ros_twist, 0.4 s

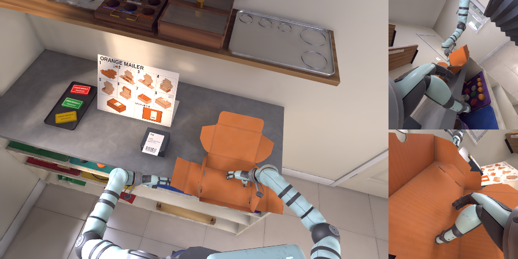R 502 -38 874, 1 2 -100, 22 98 2, 76, tips 13 -5 104, 18 83 106, 3 84 105. L 394 301 871, 17 -54 -82, -23 79 -57, 70, tips 12 2 104, 18 -80 105, 3 -80 105. Base. Camera 33 168 1967, 54 5 -84, 22 -97 9

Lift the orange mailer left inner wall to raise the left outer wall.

right_twist: {linear: {x: 0.001, y: 0.000, z: -0.001}, angular: {x: 0.00, y: 0.00, z: 0.00}}
right_gripper: {position: 0.078}
right_thumb: {thumb_x: 0.000, thumb_y: 0.000, thumb_z: 0.000}
right_index: {index_x: 0.000, index_y: 0.000, index_z: 0.000}
right_middle: {middle_x: 0.000, middle_y: 0.000, middle_z: 0.000}
left_twist: {linear: {x: 0.083, y: -0.124, z: 0.143}, angular: {x: 0.04, y: 0.01, z: -0.16}}
left_gripper: {position: 0.070}
left_thumb: {thumb_x: 0.000, thumb_y: 0.000, thumb_z: 0.000}
left_index: {index_x: 0.000, index_y: 0.000, index_z: 0.000}
left_middle: {middle_x: 0.000, middle_y: -0.002, middle_z: 0.000}
cmd_vel: {linear: {x: 0.000, y: 0.000}, angular: {z: 0.000}}
